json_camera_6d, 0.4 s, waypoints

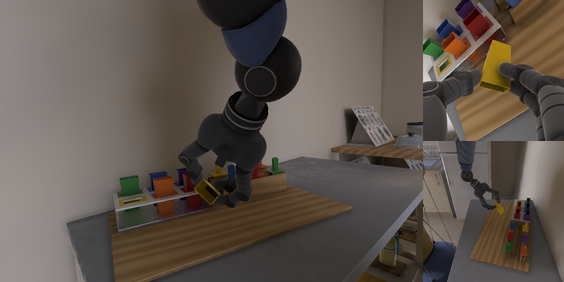R -3 87 458, -26 66 71, 89 45 -9, 31, tips 0 -28 176, 15 17 175, -15 33 179. Camera 256, -5 -99 -11
{"arm": {"position": [-0.003, 0.087, 0.458], "rotation": [0.380, -0.605, 0.700, 0.887, 0.453, -0.090], "gripper": 0.031, "thumb": [0.000, -0.028, 0.176], "index": [0.015, 0.017, 0.175], "middle": [-0.015, 0.033, 0.179]}}

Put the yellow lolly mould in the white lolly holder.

{"arm": {"position": [-0.055, 0.061, 0.465], "rotation": [0.924, 0.007, 0.383, 0.261, 0.722, -0.640], "gripper": 0.016, "thumb": [0.000, -0.017, 0.173], "index": [0.015, 0.017, 0.175], "middle": [-0.015, 0.015, 0.174]}}
